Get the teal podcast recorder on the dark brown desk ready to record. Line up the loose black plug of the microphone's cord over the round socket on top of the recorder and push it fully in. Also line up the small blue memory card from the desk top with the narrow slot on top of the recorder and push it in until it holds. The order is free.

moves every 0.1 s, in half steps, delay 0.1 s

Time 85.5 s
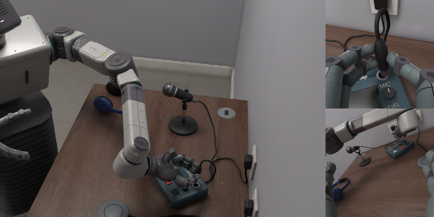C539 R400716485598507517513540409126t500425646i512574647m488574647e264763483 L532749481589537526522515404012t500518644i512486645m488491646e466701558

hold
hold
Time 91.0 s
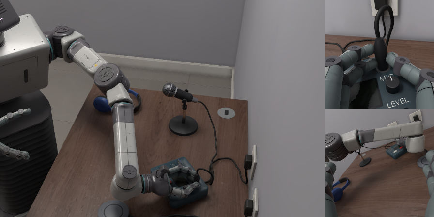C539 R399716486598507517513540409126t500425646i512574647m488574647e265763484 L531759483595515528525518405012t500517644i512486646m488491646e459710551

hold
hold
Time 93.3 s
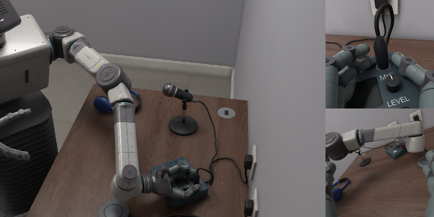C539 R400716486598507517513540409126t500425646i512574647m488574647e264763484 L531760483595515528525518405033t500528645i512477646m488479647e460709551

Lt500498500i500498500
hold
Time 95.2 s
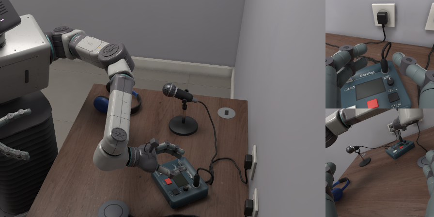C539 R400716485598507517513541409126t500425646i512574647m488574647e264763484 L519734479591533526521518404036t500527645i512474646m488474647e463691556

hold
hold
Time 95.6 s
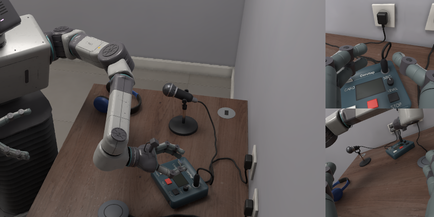C539 R400716486598507517513540409126t500425646i512574647m488574647e264763484 L519734479591532526521518404036t500527645i512474646m488474647e463691556

hold
hold
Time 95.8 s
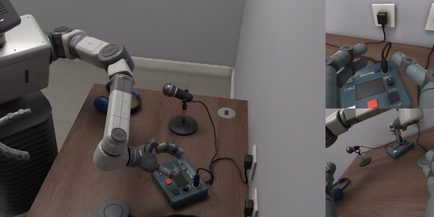C539 R400716485598507517513540409126t500425646i512574647m488574647e264763484 L519734479591532526521518404036t500527645i512474646m488474647e463691556

done
